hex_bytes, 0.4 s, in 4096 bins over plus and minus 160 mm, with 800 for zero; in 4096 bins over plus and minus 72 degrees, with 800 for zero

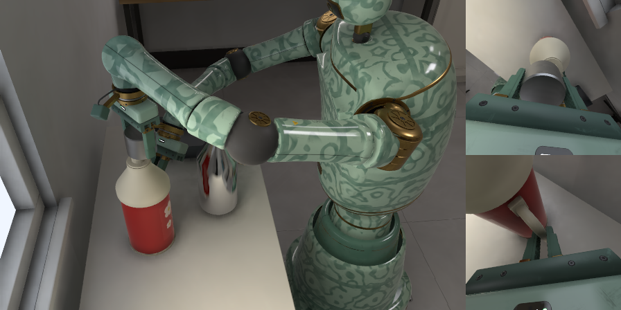R -213 850 876, -36 72 -59, -86 0 51, 13. L -200 633 762, 0 100 -1, -68 1 73, 67. Base. Camera 1688, 0 66 75, 100 0 0

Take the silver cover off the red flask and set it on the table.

800800800800800800FFF7DE44AA2E8028017EC7BD800800800
